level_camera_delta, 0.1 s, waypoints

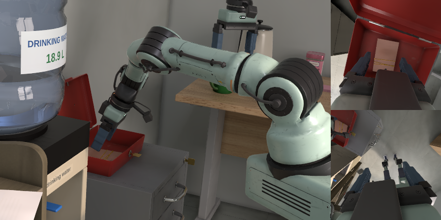R 210 298 1482, 0 100 0, 90 0 43, 94. L -136 595 1524, -37 93 9, 23 0 97, 84. Camera 660, 3 30 95, 100 -9 0

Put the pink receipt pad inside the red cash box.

R500500500 L518453478499500500510
